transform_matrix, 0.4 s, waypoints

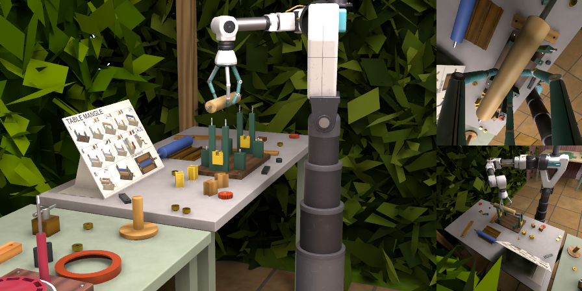R 379 -378 245, 1 0 -100, -97 24 -1, 54, tips 0 -36 199, 27 18 199, -27 18 199. Base. Camera 6 1903 634, 17 -96 -24, -98 -17 -1
matrix: -0.239 -0.971 0.007 0.379 -0.971 0.239 -0.005 -0.378 0.003 -0.008 -1.000 0.245; gripper: 0.054; thumb: 0.000 -0.036 0.199; index: 0.027 0.018 0.199; middle: -0.027 0.018 0.199
base: 0.000 0.000 0.000

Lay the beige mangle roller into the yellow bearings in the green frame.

matrix: -0.239 -0.971 -0.001 0.338 -0.971 0.239 -0.001 -0.342 0.001 0.001 -1.000 0.206; gripper: 0.040; thumb: 0.000 -0.026 0.198; index: 0.020 0.011 0.197; middle: -0.020 0.011 0.197
